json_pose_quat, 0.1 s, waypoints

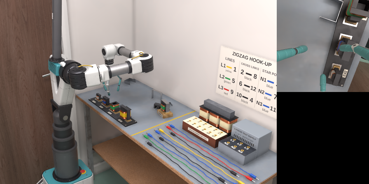R 398 58 892, 3 -1 -100, -97 25 -3, 86, tips 0 -47 199, 43 25 200, -43 25 199. Base. Camera -622 -1761 1837, 51 75 -42, 82 -57 0
{"arm": {"position": [0.398, 0.058, 0.892], "rotation": [0.009, -0.611, 0.792, -0.011], "gripper": 0.086, "thumb": [0.000, -0.047, 0.199], "index": [0.043, 0.025, 0.200], "middle": [-0.043, 0.025, 0.199]}, "base": [0.000, 0.000, 0.000]}

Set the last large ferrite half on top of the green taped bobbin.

{"arm": {"position": [0.479, -0.033, 0.892], "rotation": [0.006, -0.479, 0.878, -0.008], "gripper": 0.137, "thumb": [0.000, -0.075, 0.200], "index": [0.067, 0.039, 0.200], "middle": [-0.067, 0.039, 0.200]}}
